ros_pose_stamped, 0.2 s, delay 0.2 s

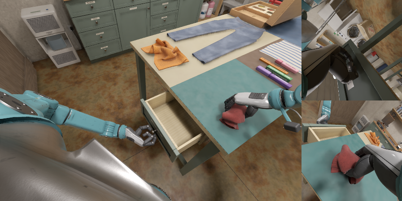R 560 -73 840, 0 0 -100, 15 99 0, 21, tips 16 28 125, 21 63 125, 4 65 126. L 380 177 679, 90 -42 -9, 43 91 0, 8, tips 17 -31 108, 20 -63 109, 6 -45 63. Base. Camera 158 42 1285, 49 34 -80, 58 -82 0
right_pose: {position: {x: 0.5603, y: -0.0727, z: 0.8395}, orientation: {x: -0.078, y: -0.997, z: 0.002, w: 0.000}}
right_gripper: {position: 0.0206}
right_thumb: {thumb_x: 0.0156, thumb_y: 0.0283, thumb_z: 0.1246}
right_index: {index_x: 0.0208, index_y: 0.0627, index_z: 0.1249}
right_middle: {middle_x: 0.0040, middle_y: 0.0650, middle_z: 0.1255}
left_pose: {position: {x: 0.3797, y: 0.1773, z: 0.6793}, orientation: {x: 0.162, y: 0.720, z: -0.145, w: 0.659}}
left_gripper: {position: 0.0076}
left_thumb: {thumb_x: 0.0169, thumb_y: -0.0314, thumb_z: 0.1076}
left_index: {index_x: 0.0196, index_y: -0.0628, index_z: 0.1092}
left_middle: {middle_x: 0.0062, middle_y: -0.0451, middle_z: 0.0627}
base: {forward: 0.0000, left: 0.0000, turn_left: 0.000}

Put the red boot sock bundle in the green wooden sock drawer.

right_pose: {position: {x: 0.5591, y: -0.0724, z: 0.8899}, orientation: {x: -0.078, y: -0.997, z: 0.001, w: -0.001}}
right_gripper: {position: 0.0191}
right_thumb: {thumb_x: 0.0155, thumb_y: 0.0290, thumb_z: 0.1246}
right_index: {index_x: 0.0207, index_y: 0.0619, index_z: 0.1248}
right_middle: {middle_x: 0.0041, middle_y: 0.0650, middle_z: 0.1257}
left_pose: {position: {x: 0.3211, y: 0.2054, z: 0.6836}, orientation: {x: 0.162, y: 0.719, z: -0.149, w: 0.659}}
left_gripper: {position: 0.0000}
left_thumb: {thumb_x: 0.0190, thumb_y: -0.0484, thumb_z: 0.0977}
left_index: {index_x: 0.0214, index_y: -0.0439, index_z: 0.0983}
left_middle: {middle_x: 0.0062, middle_y: -0.0452, middle_z: 0.0627}
base: {forward: 0.0002, left: -0.0001, turn_left: -0.001}
